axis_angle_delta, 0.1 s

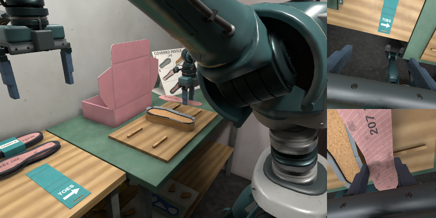R 418 -286 110, -3 0 -100, -2 -100 0, 49. L 449 337 339, 0 0 -100, 0 -100 0, 110. Base. Camera -17 563 483, 51 -76 -40, -83 -56 1

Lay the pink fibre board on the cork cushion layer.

right position: 0.0 4.4 -0.1; rotation: 0.17 0.99 0.00 1.0; gripper: 4.4
left position: 0.0 0.0 0.0
base: 0.0 0.0 0.0
